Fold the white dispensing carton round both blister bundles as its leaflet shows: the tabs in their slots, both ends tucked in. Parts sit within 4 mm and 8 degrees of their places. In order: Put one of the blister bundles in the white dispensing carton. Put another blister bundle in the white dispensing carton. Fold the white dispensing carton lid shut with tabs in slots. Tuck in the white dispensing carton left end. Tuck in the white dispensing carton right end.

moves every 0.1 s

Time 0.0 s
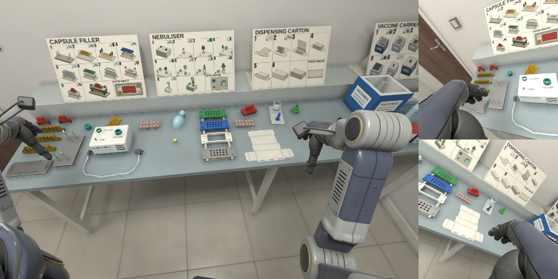C549 R571612331500600500514500599096t515488623i521606624m504606625r487607622l472604602e566626266 L382611341511598517565506424096t515512623i521394624m504394625r487393622l472396602e407619260

R501500499 L501499499
B502499501
B509497504
B518495508
B526493511
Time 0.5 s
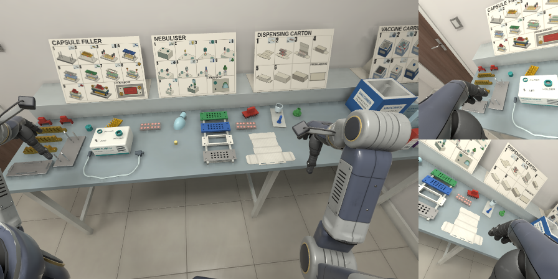C549 R572612332500600500514500599096t515488623i521606624m504606625r487607622l472604602e566626266 L382611342511598517565506424096t515512623i521394624m504394625r487393622l472396602e407619261

B534490515
B541488518
B546487520
B550486522
R500499498 B553485524
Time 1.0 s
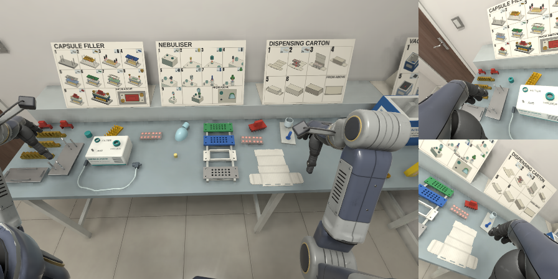C549 R571612332500600500514500599096t515488623i521606624m504606625r487607622l472604602e565626263 L382611342511598517565506424096t515512623i521394624m504394625r487393622l472396602e406619259

B555485525
B556485524
B555485524
B552486523
B549487521
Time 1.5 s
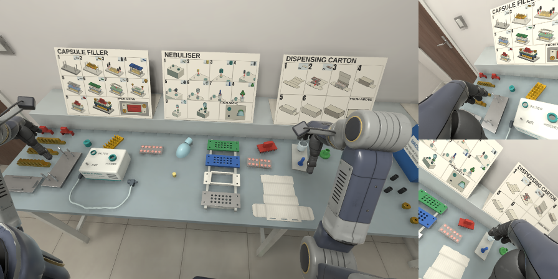C549 R571612331500600500514500599096t515488623i521606624m504606625r487607622l472604602e565626262 L382611341511598516565506424096t515512623i521394624m504394625r487393622l472396602e406619258

B544488519
B537489517
B530491513
B522493510
B513496506
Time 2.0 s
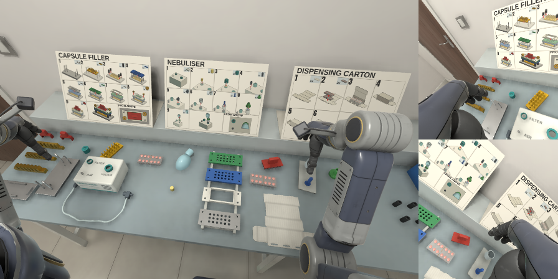C550 R571612330500600500514500599096t515488623i521606624m504606625r487607622l472604602e565626265 L382611340511598516565506424096t515512623i521394624m504394625r487393622l472396602e407619259

B505499502
hold
hold
hold
hold
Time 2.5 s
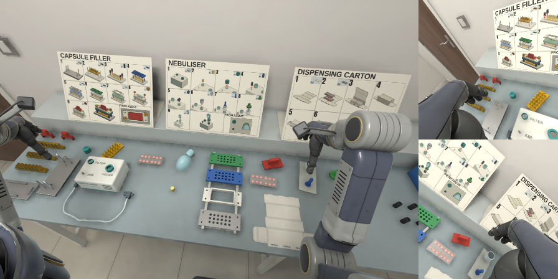C549 R571612331500600500514500599096t515488623i521606624m504606625r487607622l472604602e566626266 L382611341511598517565506424096t515512623i521394624m504394625r487393622l472396602e408619261

hold
hold
hold
hold
R501502498 L501501498
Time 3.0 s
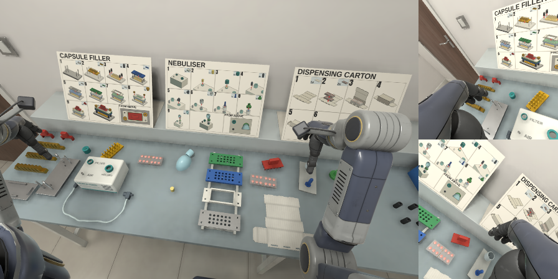C549 R571612331500600500514500599096t515488623i521606624m504606625r487607622l472604602e566626266 L382611341511598517565506424096t515512623i521394624m504394625r487393622l472396602e407619260

R501509499e500509500 L501508499e500509501
R501517500e500517502 L501516500e499517501
R501522500e500521500 L501522500e500521500
R501523499e500521498 L501523499e502522499
R500521498e500521499 L501521498e501521500
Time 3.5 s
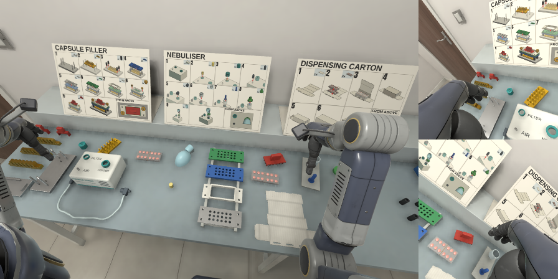C549 R571613331500600500514500599096t515488623i521606624m504606625r487607622l472604602e566626265 L382613341511598516565506424096t515512623i521394624m504394625r487393622l472396602e408619260

R500515498e501518505 L501514498e497517503
Re501509505
L501500499
hold
R501501498
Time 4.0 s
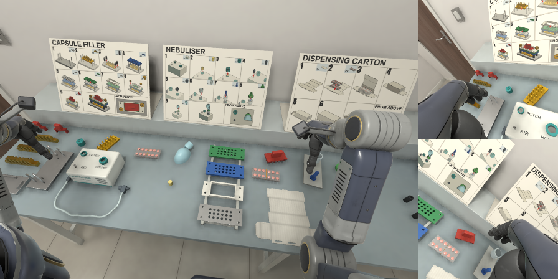C549 R571612331500600500514500599096t515488623i521606624m504606625r487607622l472604602e566626266 L382611341511598517565506424096t515512623i521394624m504394625r487393622l472396602e407619260

hold
hold
Li499500500m500505500r500501500
R501500499 Li497500500m500529496r500518501l500505503
Li495500500m501554477r501547490l503533506
Li495500500m502554460r502563461l507560489
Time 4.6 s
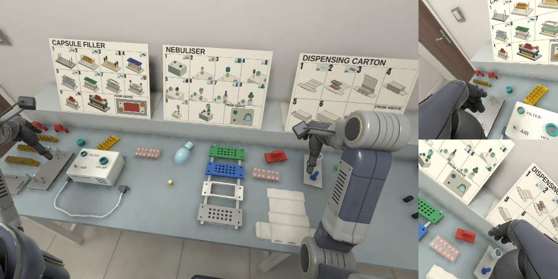C549 R571612331500600500514500599096t515488623i521606624m504606625r487607622l472604602e566626266 L382611341511598517565506424082t515512623i517395624m505435614r488426619l474415609e407619260

Lm502533455r502546449l507559461
Lm501512470r501520456l502532454
Lm500501488l501507468
Lm500501496r501501493l501499490
Lr501500498l501500498
Lr501500499l501500498
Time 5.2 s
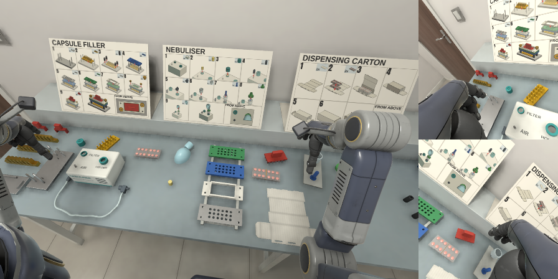C549 R571612331500600500514500599096t515488623i521606624m504606625r487607622l472604602e566626266 L382611341511598517565506424072t515512623i515395624m506457575r490460567l479462562e407619260

Ri499500500m500495500r500499500 Lr500500499
Ri497500500m500471496r500482501l500495503
Ri495500500m501446477r501452490l503467506 Ll500500499
Ri495500500m502446460r502437461l507440489
Rm502467454r502454449l507441461
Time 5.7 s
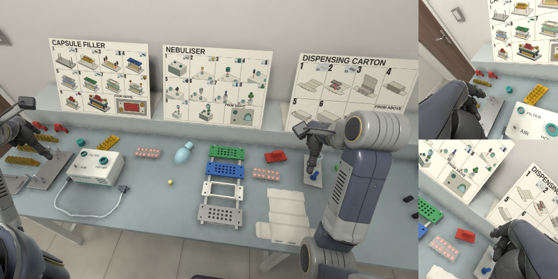C549 R571612331500600500514500599077t515488623i517605624m505555605r488559611l476571608e566626266 L382611341511598517565506424072t515512623i515395624m506457575r490460566l479461560e407619260

Rm501488470r502480458l502468454
Rm500499488r501497482l501493468
Rm500499496l501501491
Rr500500495l501500495
R501500499t500502501i500494502 Lt500498501i500506502
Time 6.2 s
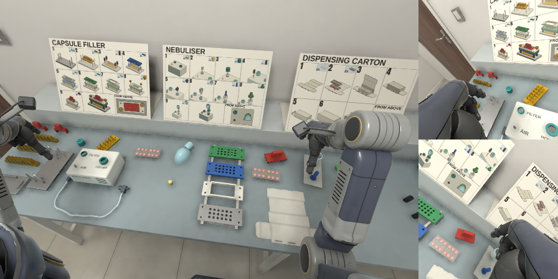C549 R571612331500600500514500599072t515488623i515605624m506543574r490540568l479539561e566626266 L382611341511598517565506424072t515512623i515395624m506457575r490460566l479461560e407619260

R501504502500500502500t500511502i500484502 L504501502500502500500t500490502i500516502
R501510506501500504500t500512501i500484501 L508503506500504499500t500488501i500516501
R502518510501501506500t500513501i500488500 L514507512500506498500t500487501i500512500
R502525514501502508500i500493499 L520510517500508498500t500491500i500507499
R501533518502502510500 L527514522501511497500
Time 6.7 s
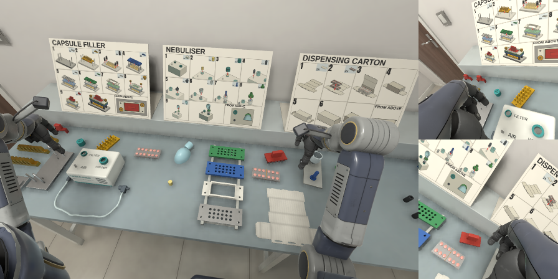C549 R571622337489599501516500599046t515504626i515586625m506543574r490540566l479539559e565628262 L389615348515598515556504417046t515496626i515414625m506457575r490460566l479461560e409619262

R500541521503502513500t500502498i500497500 L531518526501513496500t500497498i500503500
R499546520503502514500i500497500 L533520528500514496500t500502499i500504500
R497547517503502514500t500512500i501485499m500500499r500501499l500501499 L533521528500514496500t500488500i501515499m500500498r500500498l500499498
R496545514503502513500t500504500i499500500m500501500r500501500l500501500 L532522527501514496500t500495500i499500500m500499500r499500500l500500499
R495543510503502512500t500503500i500503500l500500501 L532523526501514496500i500496500r500500501e503499510
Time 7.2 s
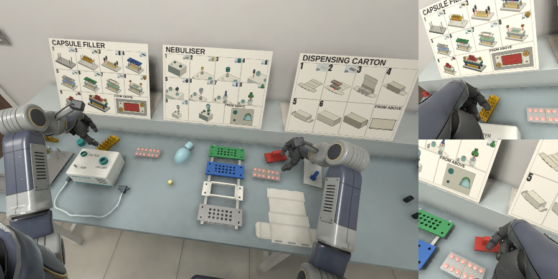C549 R569646348465593506519501598035t515511625i515578625m506544574r490540565l479539559e561632253 L408628363527596509532500405035t515489625i515422625m506456574r490460565l478461559e412620268

R495537506503502511500m500500501r500500501 L531525526501514496500m500500501r500500501e502498511
R495531503503502509500i500503500 L530526525501514496500i500497500e504498513
R496523501502501506500 L530528523501515496500e505497513
R497515500501501504500 L529531522501515496500
R499507500501501503500 L525532518501513496500
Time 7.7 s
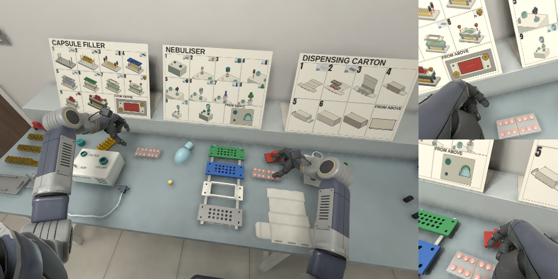C549 R566660350453588510521500598039t515510625i515584625m506543574r490540566l479539560e560633248 L425644377536593500504499400039t515490624i515416625m506457574r490460566l478461559e414618275

R500503499 L521532514501512496500
L516529510502510497500
L512525505502508498500
L507519502501506498500
L504513500500504498500
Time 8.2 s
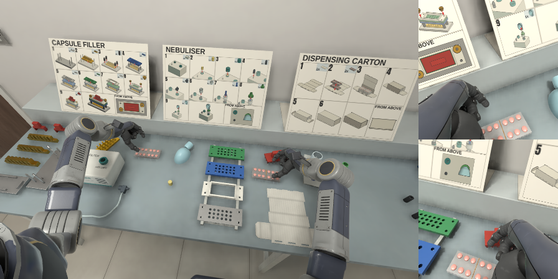C549 R566660350452587511522500598039t515510625i515584625m506543574r490540566l479539560e559633247 L432659380540591495487500401039t515490624i515416625m506457574r490460566l478461559e418617281

L502507499500502499500
hold
hold
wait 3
R500499499 L501498499
L501498498
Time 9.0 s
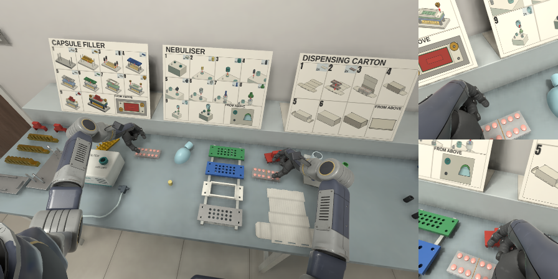C549 R566660350452587511522500598039t515510625i515584625m506543574r490540566l479539560e560633247 L432660380541591494486500401039t515490624i515416625m506457574r490460566l478461559e418617281

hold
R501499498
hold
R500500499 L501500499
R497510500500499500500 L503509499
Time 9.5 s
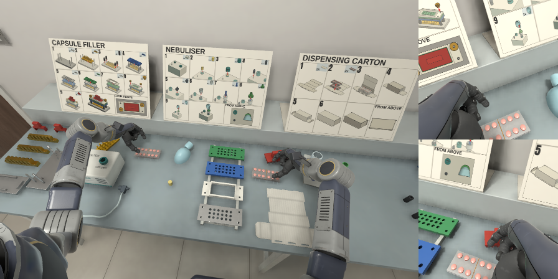C549 R566660349452587511522500598039t515510625i515584625m506543574r490540566l479539560e559633247 L432660380541591494486500401039t515490624i515416625m506457574r490460566l478461559e418617281

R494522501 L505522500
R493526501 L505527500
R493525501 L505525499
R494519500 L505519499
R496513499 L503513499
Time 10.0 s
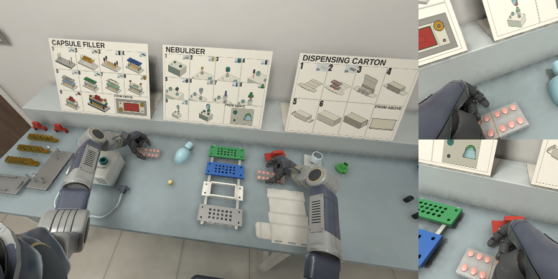C549 R562673350452587510521500598039t515510625i515584625m506543574r490540566l479539560e559633246 L435672380541591494486500401039t515490624i515416625m506457574r490460566l478461559e421619282

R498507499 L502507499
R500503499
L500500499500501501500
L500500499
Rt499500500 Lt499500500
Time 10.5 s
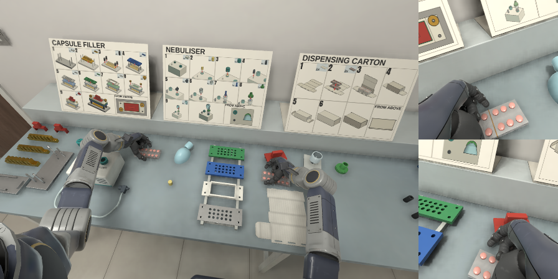C549 R562674351452587510521500598039t516509625i515584625m506543574r490540566l479539560e559633246 L435674381540591494485500401039t516490624i515416625m506457574r490460566l478461559e422619283

R500500499
R500496499
R500490499t498501500 Lt498500500
R498481499500499500500t499500500
R494475499 Li500499500
R482476499501498500500t501500500
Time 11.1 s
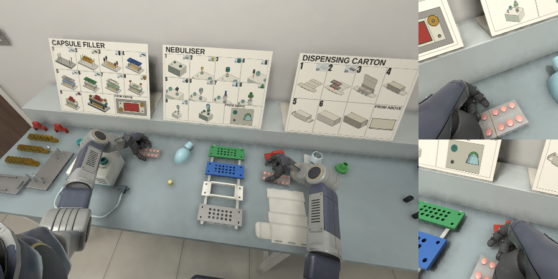C549 R561669350452587510520500598039t514510625i515584625m506543574r490540566l479539560e558633246 L435674381540591494485500401039t516490624i515416625m506457574r490460566l478461559e422619282

R467481498 Lt498500500
R459487497500498500500
R457492497500497500500
R458495497
R461497497500498500500
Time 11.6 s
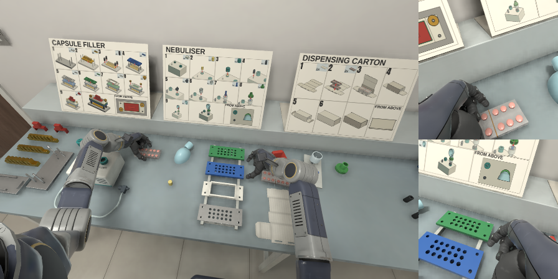C549 R539661350452587508516500599039t515510625i515584625m506543574r490540566l479539560e557634243 L435674381540591494485500401039t516490624i515416625m506457574r490460566l478461559e422619283

R467498497
R474498498500499501500
R481498498500499501500 Lt497501500
R487498498500499500500 Li500501500
R493499498
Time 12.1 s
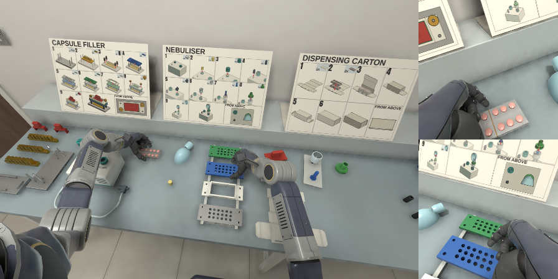C549 R525660349452587507514500599039t515510625i515584625m506543574r490540566l479539560e556634244 L435674381540591494485500401039t515490625i515416625m506457574r490460566l478461559e422619283

hold
hold
hold
R496512500
R493524500 Lt497500499
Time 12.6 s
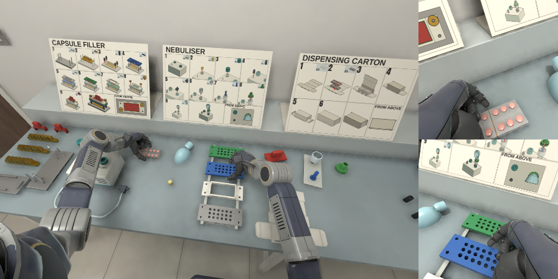C549 R523664349452587506513500599039t515510625i515584625m506543574r490540566l479539560e556634243 L435674381540591494485500401039t515491625i515416625m506457574r490460566l478461559e422619283

R492527500
R493524500
R495520498 Lt498500500
R495521496 Lt499500500
R496521496i498502501
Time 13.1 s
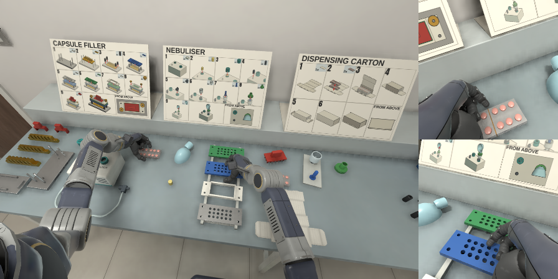C549 R521670352451587511514495599038t516510624i517583625m506543574r490540566l479539560e555634244 L435674381540591494485500401039t513490624i515416625m506457574r490460566l478461559e422619284

Lt501500500
Ri497502501
Lt501500501
R499518494i496503501 Lt501500501
R499512494 Lt501500501
R499504496i495503501 Lt502500500
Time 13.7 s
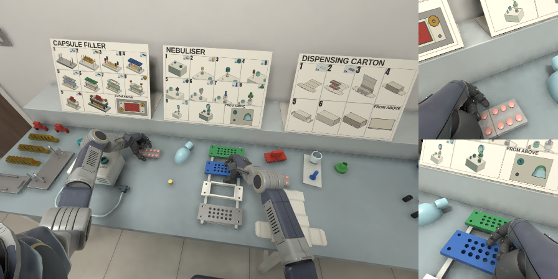C549 R521669352451586512514494599039t515510624i517584626m506543574r490540566l479539560e556634243 L435674381540592494485500401039t514491625i515416625m506457574r490460566l478461559e422619284

R501492503i495501500
R504481513 Lt501499500
R509477530498501500500i499499499
R512483543499502500500i502499499 Lt500498500i500499500
R513489547 Li500499500
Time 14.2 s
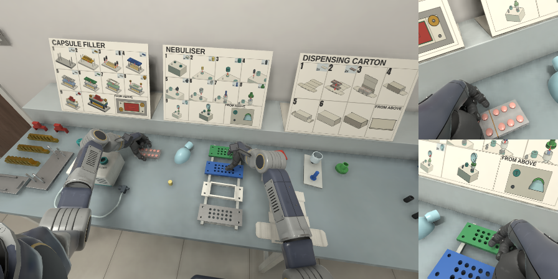C549 R523662360452587507514500599040t515510624i513585626m506543574r490540566l479539560e555631256 L435674381540592494485500401040t516491625i515417625m506457574r490460566l478461559e422618283

R512493545500501500500i502499500
R511496538 Lt499498500
R509497530501501500500
R507497522
R505498514
